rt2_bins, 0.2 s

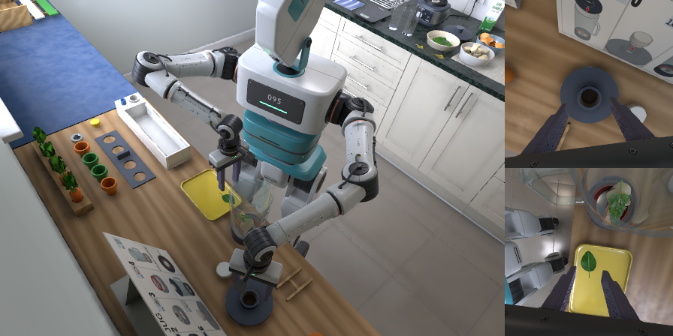R 322 -51 951, 0 0 -100, 94 -34 0, 49. L 603 213 935, 0 0 -100, 21 -98 0, 78. Base. Camera 1007 376 1939, -60 -30 -75, -51 86 7

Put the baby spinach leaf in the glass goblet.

0 128 128 127 128 128 128 158 128 128 128 128 128 128 99 128 128 128
